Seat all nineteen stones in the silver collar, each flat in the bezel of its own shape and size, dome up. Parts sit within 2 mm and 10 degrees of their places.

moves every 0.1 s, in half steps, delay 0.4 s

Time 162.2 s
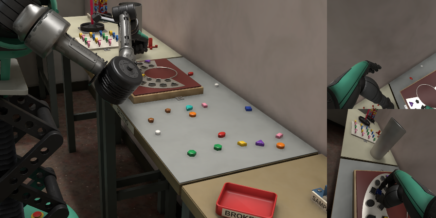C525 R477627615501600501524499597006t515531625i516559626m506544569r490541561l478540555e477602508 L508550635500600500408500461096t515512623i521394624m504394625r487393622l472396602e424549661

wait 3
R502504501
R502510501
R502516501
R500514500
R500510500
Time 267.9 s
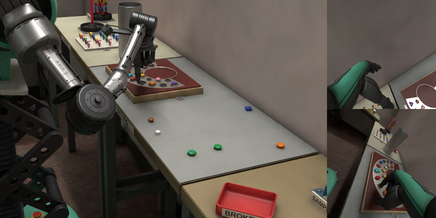C525 R486624571500600502497498600017t515524625i515569626m507544574r490540566l479539559e463607473 L508550635500600500408500461096t515512623i521394624m504394625r487393622l472396602e424549661

R521520414498536499500e437460436
R522524416498534499500
R520528422500532500500
R517528436500526500500
R512526453497518501500
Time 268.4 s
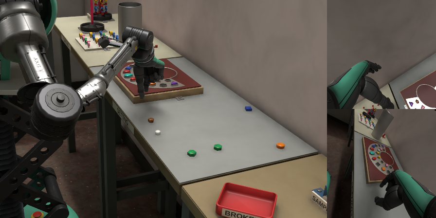C525 R492628549500600502528498596017t515524625i515569626m507544574r490540566l479539559e448598452 L508550635500600500408500461096t515512623i521394624m504394625r487393622l472396602e424549661

R506516474497510501500
R501506492
hold
hold
hold
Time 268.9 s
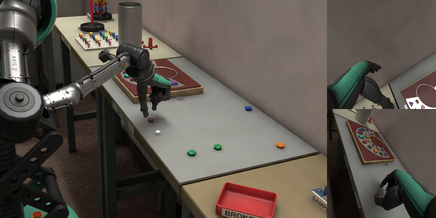C525 R497635531501600502551498586017t515524625i515569626m507544574r490540566l479539559e433595444 L507550635500600500408500461096t515512623i521394624m504394625r487393622l472396602e424549661

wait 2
R501510498501496498500t500507500i500494500
R501518498501492498500
R499520497t500507500i500494500
R500514500t500506500i500494500
Rt500505500i500494500
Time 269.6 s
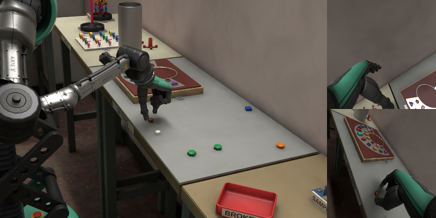C525 R497636530500600501552499585017t515524625i515569626m507544574r490540566l479539559e432596444 L508550635500600500408500461096t515512623i521394624m504394625r487393622l472396602e424549661

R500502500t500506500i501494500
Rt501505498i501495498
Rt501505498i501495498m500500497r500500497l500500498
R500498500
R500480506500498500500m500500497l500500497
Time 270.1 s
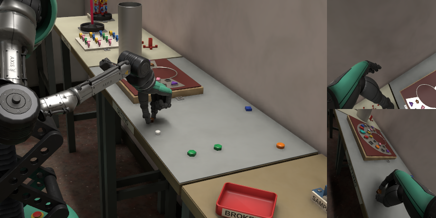C525 R497639529501600502549498587005t515533625i515561626m507544574r490540566l479539559e431596444 L508550635500600500408500461096t515512623i521394624m504394625r488393622l472396602e424549661

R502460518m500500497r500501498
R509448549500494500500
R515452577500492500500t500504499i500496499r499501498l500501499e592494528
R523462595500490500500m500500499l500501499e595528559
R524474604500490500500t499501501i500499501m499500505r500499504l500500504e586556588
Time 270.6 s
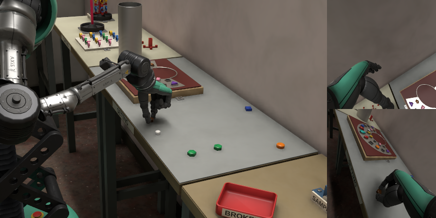C525 R497638530501600501549498587004t515533625i516561626m507544571r490540563l479539557e432596444 L508550635500600500408500461096t515512623i521394624m504394625r487393622l472396602e424549661

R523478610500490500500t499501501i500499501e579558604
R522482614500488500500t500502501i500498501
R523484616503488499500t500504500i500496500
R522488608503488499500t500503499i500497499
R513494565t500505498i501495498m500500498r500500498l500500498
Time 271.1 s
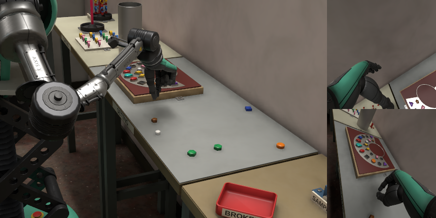C525 R501628549501600501542499591000t515538624i516555625m507544570r490541562l478540556e452599455 L508550635500600500408500461096t515512623i521394624m504394625r487393622l472396602e424549661

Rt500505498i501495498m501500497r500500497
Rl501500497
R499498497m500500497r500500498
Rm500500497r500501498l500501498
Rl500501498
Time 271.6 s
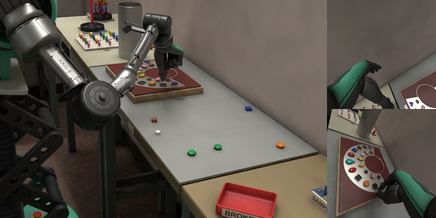C525 R506625574500600501534499594000t515541624i516553626m506544574r490540566l478539560e467607480 L508550635500600500408500461096t515512623i521394624m504394625r488393622l472396602e424549661

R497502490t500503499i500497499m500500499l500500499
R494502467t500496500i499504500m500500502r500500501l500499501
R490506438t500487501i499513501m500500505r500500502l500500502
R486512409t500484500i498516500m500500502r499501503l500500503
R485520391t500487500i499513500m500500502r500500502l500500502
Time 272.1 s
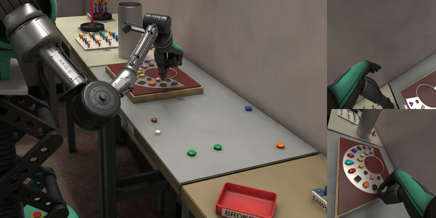C525 R506625575501600501534498594000t515541624i517553625m506544569r490541561l479540556e466607480 L508550635500600500408500461096t515512623i521394624m504394625r487393622l472396602e424549661

R482522383m500500502r500500502
R481524385l500500501
R482526392497500501500r500499501e427438413
R485528406r500499501l501500501e425470445
R489530429l501499501
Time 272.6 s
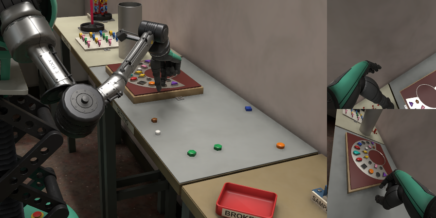C525 R503627558501600502534498594014t515527624i515567625m506544572r490541564l478540558e458603463 L508550635500600500408500461096t515512623i521394624m504394625r488393622l472396602e424549661

R492524454499502502500
R498514478
hold
R500500500
hold
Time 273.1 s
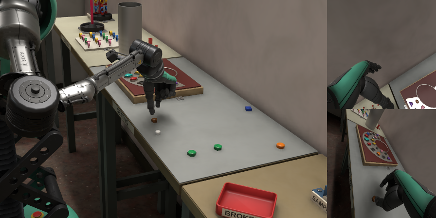C525 R500633534501600502534498594017t515524624i515570625m507544574r490540566l479540559e440592444 L508550635500600500408500461096t515512623i521394624m504394625r487393622l472396602e424549661

hold
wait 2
R500510500t500504500i500495500
R500520500
R500520500t500504500i500495500
R500512500t500503500i500495500
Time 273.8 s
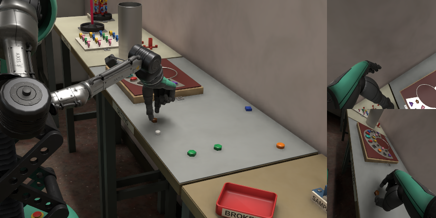C525 R499635530500600501535499594017t515524624i515570625m507544574r490540566l479539560e437592443 L508550635500600500408500461096t515512623i521394624m504394625r487393622l472396602e424549661

R500506500t500503500i500495500
Rt500503500i500495500
Rt500503500i501495500
Rt500504500i501494500
R499496502t500501500i500497499
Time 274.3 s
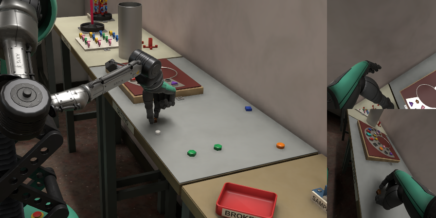C525 R499639530500600501535499594010t515529624i515564626m507544574r490540566l479539560e437593444 L508550635500600500408500461096t515512623i521394624m504394625r487393622l472396602e424549661

R500478506t500504499i500496498m500500498r500501498l500501498
R502460518m500500497r500500497l500500497
R507450548501498498500t501507499i501495499
R513452576500496500500m500500497r500500497l500500497e577502533
R518462597500496500500e585530562
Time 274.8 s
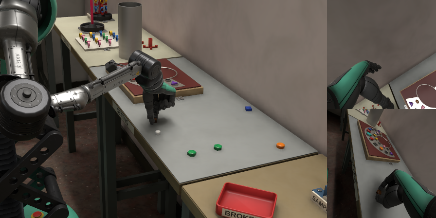C525 R499639530500600501535499594006t515531625i516559626m507544574r490540566l479539560e437593444 L508550635500600500408500461096t515512623i521394624m504394625r488393622l472396602e424549661

R520472609500496500500e580554587
R521478616503496499500m500500498r500501499l500501499e573560604
R521480616503494499500
R518486617
R520488618501496498500
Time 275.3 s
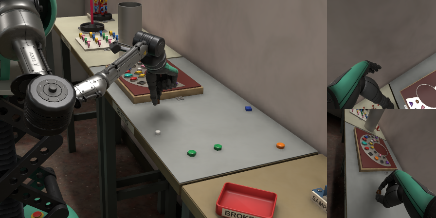C525 R501629543500600501533499594005t515531625i516558626m507544570r490540562l479539556e451594450 L508550635500600500408500461096t515512623i521394624m504394625r487393622l472396602e424549661

R519494615500496500500
R518500606502494501500
R515512581503496499500
R511522554
R505518526
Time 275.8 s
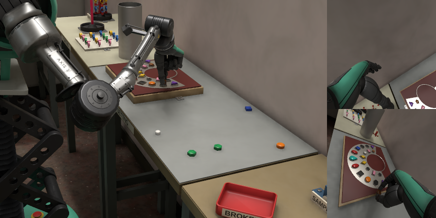C525 R506625573500600501529499596005t515531625i516558626m507544568r490541561l478540555e467605478 L508550635500600500408500461096t515512623i521394624m504394625r488393622l472396602e424549661

hold
hold
R501500498
hold
hold
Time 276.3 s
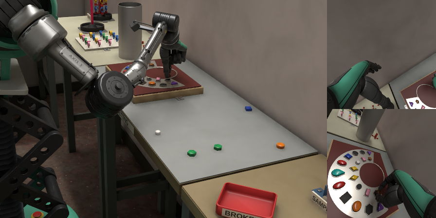C525 R509628592500600501526499597005t515531625i516558626m507544568r490541561l478540555e472607495 L508550635500600500408500461096t515512623i521394624m504394625r487393622l472396602e424549661

hold
R500506500499508502500
R500514500499514502500
R499518502499512502500
R499514502t502506498
R500508500
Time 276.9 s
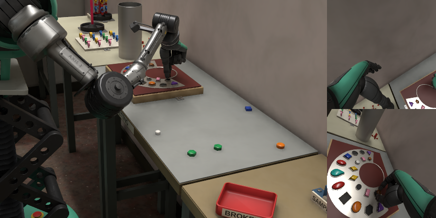C525 R510628592501600501526498597005t515531625i516558626m507544568r490541561l478540555e472607495 L508550635500600500408500461096t515512623i521394624m504394625r487393622l472396602e424549661

hold
hold
hold
R500502500t500503499i500498499
Rt500500501i500500501
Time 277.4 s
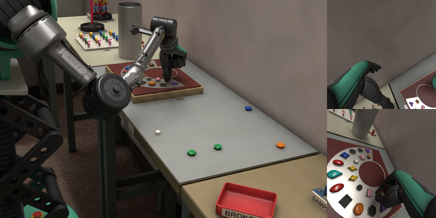C525 R509631592499600501533499594005t516531625i516557626m507544568r490541561l478540555e471608495 L508550635500600500408500461096t515512623i521394624m504394625r488393622l472396602e424549661

Rt500499500i500501500
Rt500498500i500501500
Rt500498499i500502499
R499496497t500497500i500503500
R498480493500502500500t499492500i499511499m500500502r500500502l500500502
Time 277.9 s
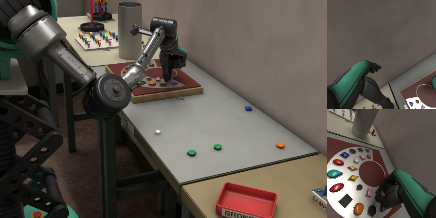C525 R509632592500600501533499594005t516531625i516558626m507544568r490541561l478540555e471608495 L508550635500600500408500461096t515512623i521394624m504394625r487393622l472396602e424549661

R497462481i499509500m500499503
R494458450500506500500t499497500i499506500m500499504
R491466419500508500500t500501500r500500502l500500502
R490482399498510499500m500500502
R489494392498510499500t500502500m500501502r499500502
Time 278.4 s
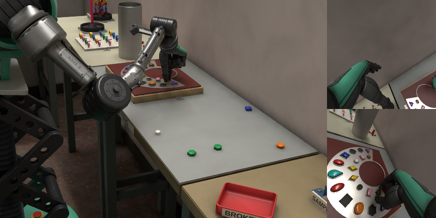C525 R509631591499600501533499594012t516527625i516563626m507544569r490541561l478540555e471608494 L508550635500600500408500461096t515512623i521394624m504394625r487393622l472396602e424549661

R487504392500512500500
R489508392500512500500r500499502l500499501
R489512392500512500500
R489514390500510500500l501499501
R489516392499510502500e432438405
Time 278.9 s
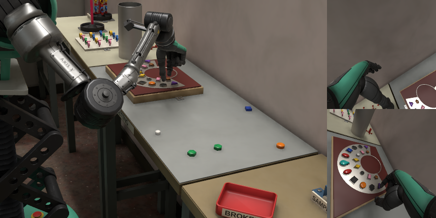C525 R508624572500600501540499592017t515524625i515569626m507543573r490541564l478540558e467606477 L508550635500600500408500461096t515512623i521394624m504394625r487393622l472396602e424549661

R489516397497510501500e423458427
R488520399498510499500e407492453
R489522397500510500500e396516470
R490526395500512500500
R492528400497512501500
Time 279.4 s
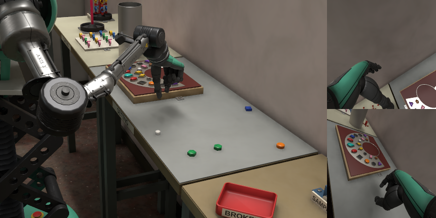C525 R505627544501600502549498587016t515525625i515569626m507544574r490540566l479539559e451594451 L508550635500600500408500461096t515512623i521394624m504394625r487393622l472396602e424549661

R494528422497508501500
R495524447497506501500
R496516473
hold
R501502498
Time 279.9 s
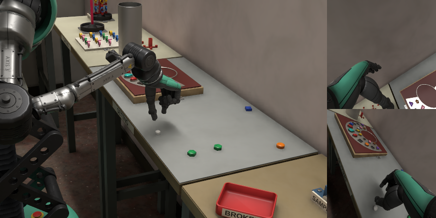C525 R503632518501600502557498582016t515525625i515569626m507544574r490540566l479539559e427596443 L508550635500600500408500461096t515512623i521394624m504394625r487393622l472396602e424549661

hold
hold
hold
hold
R500510500t500505500i500493500
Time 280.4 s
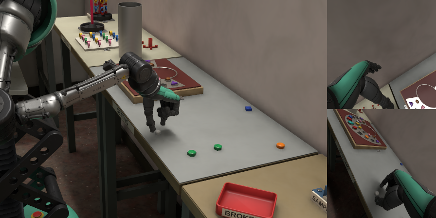C525 R502635511501600501560499580016t515525625i515569626m507544574r490540566l479539559e420598444 L508550635500600500408500461096t515512623i521394624m504394625r487393622l472396602e424549661

R500522500
R501522498t500505500i500493500
R500514500t500505500i501493500
R500506500t500504500i501493500
Rt500505500i501493500
Rt500502499
Rt501505498i501494497m500500499r500500499l500500499
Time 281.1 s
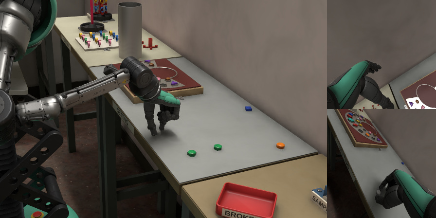C525 R502638511501600501560499580009t515529625i515563626m507544574r490540566l479539559e420598444 L508550635500600500408500461096t515512623i521394624m504394625r487393622l472396602e424549661

R500500500i501494497m500500497r500500497l500500498
R500482506t501508499i501493498l500500497
R497464518i501494499m500500497r500500497
R494452549500498500500
R491454578500496500500t500507498m500500498r500501498l500501498
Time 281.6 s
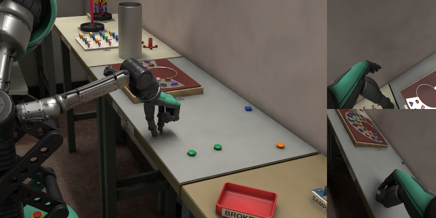C525 R502639511501600501560499580004t515531625i516557626m507544574r490540566l479539559e420598444 L508550635500600500408500461096t515512623i521394624m504394625r487393622l472396602e424549661

R489464599500494500500
R488474607
R487482609502496501500e596486523
R489484610503496499500e588514545
R490488608503496499500e576546569
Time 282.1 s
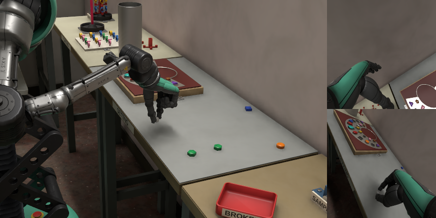C525 R501632518501600501559499581003t515532625i516556626m507544570r490540562l479539556e427596443 L507550635500600500408500461096t515512623i521394624m504394625r487393622l472396602e424549661

R489488610502496501500e566564588
R488490611502494501500
R489488614
R488492613503494499500
R488494611
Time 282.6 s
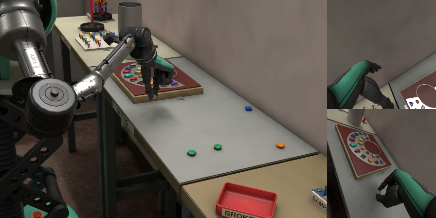C525 R498626547501600500555499583003t515532625i516557626m507544569r490541561l478540555e450597452 L508550635500600500408500461096t515512623i521394624m504394625r487393622l472396602e424549661

R490498608500496500500
R489504599500496500500
R492514576t502507498m500500499r500500499
R494522547503498499500
R498516521
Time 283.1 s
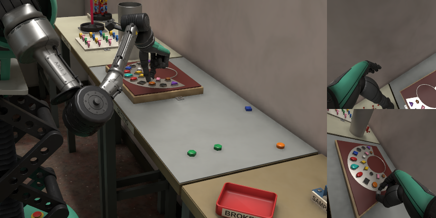C525 R495625576501600501551499586003t515532625i516557626m507544569r490541561l478540555e463610479 L508550635500600500408500461096t515512623i521394624m504394625r488393622l472396602e424549661

hold
R500500500
hold
hold
hold
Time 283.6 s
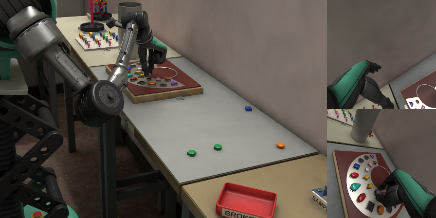C525 R494628593501600501549499587003t515532625i516557626m507544568r490541560l478540555e466613494 L508550635500600500408500461096t515512623i521394624m504394625r487393622l472396602e424549661

hold
R502506501499498502500
R503512503
R503516503499500502500
R500514500
R498510499
hold
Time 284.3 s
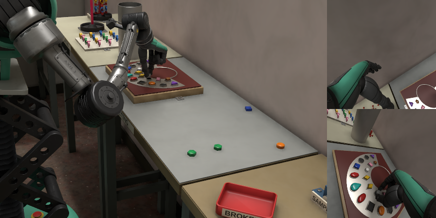C525 R494629593500600501549499587003t515532625i516557626m507544568r490541560l478540555e466613494 L508550635500600500408500461096t515512623i521394624m504394625r487393622l472396602e424549661

hold
R500500500
Rt501505499i501495499
Rt500502500i500498500
R500502500t500499500i500501500
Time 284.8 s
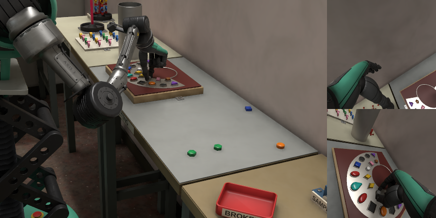C525 R494631593500600501549499587003t515532625i516556626m507544568r490541560l478540555e465613494 L508550635500600500408500461096t515512623i521394624m504394625r487393622l472396602e424549661

Rt500499500
Rt500498500i500502500
R500500500t500497500i499503500
R501496498t500494499i499507499m500500501r500500501l500500501
R504478491t500488499i499515498m500500502r500500502l500500502
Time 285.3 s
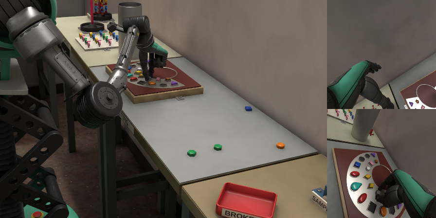C525 R494631593500600501549499587005t515531625i516557627m507544568r490541560l478540555e465613494 L508550635500600500408500461096t515512623i521394624m504394625r488393622l472396602e424549661

R508462480500502500500t500491500i499512499r500500503
R522460449500504500500t500497500i500507500m499500502r500500503l500500502
R536468420498506499500t500502500m499500502l500500502
R545480402498506499500m500500502r500500502
R547492396500508500500m500500502
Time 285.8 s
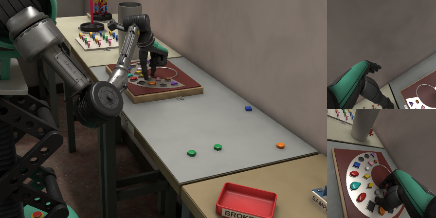C525 R495629592500600501549499587019t515522624i515568625m507544569r490541562l478540556e466613494 L508550635500600500408500461096t515512623i521394624m504394625r488393622l472396602e424549661

R547500396500508500500m500500502r500500502l500500501
R547502396500508500500m500500502l501499501
R547506396500508500500
R547508396500508500500m500500501
R547510396498508499500
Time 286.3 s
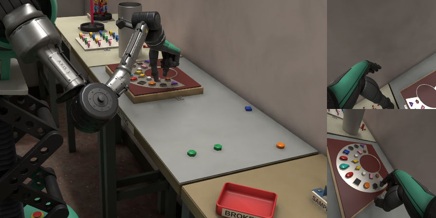C525 R503623573500600501553499585020t515522624i515572626m506544572r490541565l478540558e465608479 L508550635500600500408500461096t515512623i521394624m504394625r487393622l472396602e424549661

R547510398498508499500
R547512398500508500500
R549512397500506500500
R549514397500508500500e468476466
R548516399500508500500e471486476
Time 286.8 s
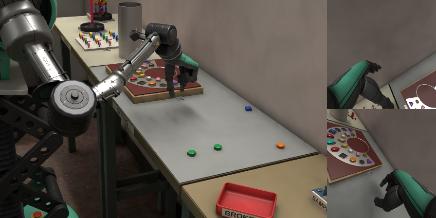C525 R516625547500600501559499581020t515522624i515572626m506543574r490541566l479539559e457599459 L508550635500600500408500461096t515512623i521394624m504394625r487393622l472396602e424549661

R547518398498508499500
R547518398499508497500
R546520400498508499500
R543522407500508500500
R535522428
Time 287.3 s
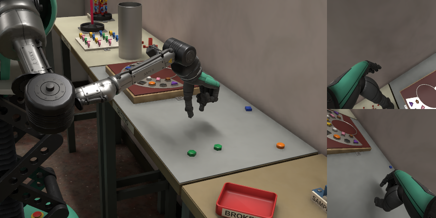C525 R529629518500600502565499576020t515522624i515572626m506543574r490541566l479539559e449592448 L508550635500600500408500461096t515512623i521394624m504394625r487393622l472396602e424549661

R524520449500504500500
R512512475498502499500
R504504491
hold
hold
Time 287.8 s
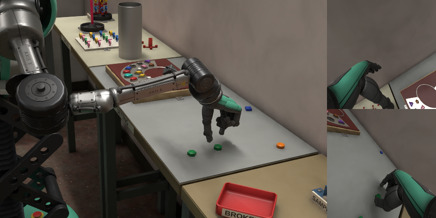C525 R539635496501600502569498572020t515522624i515572626m506543574r490541566l479539559e446591446 L508550635500600500408500461096t515512623i521394624m504394625r488393622l472396602e424549661

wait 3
R499510502t500504500i500495500
R497520501500502500500
R498520499t500504500i500494500
R500514500t500504500i500494500
Ri500494500
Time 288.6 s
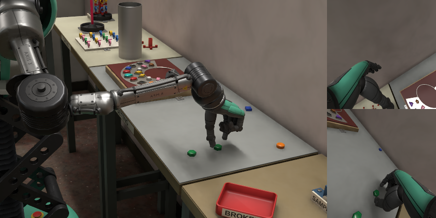C525 R540636493501600501570499572020t515522624i515572626m506543574r490541566l479539559e446591447 L508550635500600500408500461096t515512623i521394624m504394625r487393622l472396602e424549661

Rt500504500i500494500
Rt500504500i501494500
Rt500504500i501494500
R500498500t500503499i500496498r500500499
R496482505t500504499i500495498m500500497r500500497l500500498
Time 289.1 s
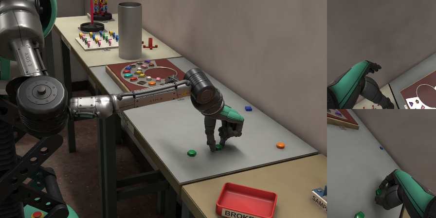C525 R540640494501600501570499571011t515528624i516563626m506543574r490541566l479539559e446593447 L508550635500600500408500461096t515512623i521394624m504394625r487393622l472396602e424549661

R491464518500498500500
R482454547500494500500i500497499m500500497r499500497l500500497
R469460574500490500500m500500497r499500497l500501498
R462470592500488500500
R459480600500488500500
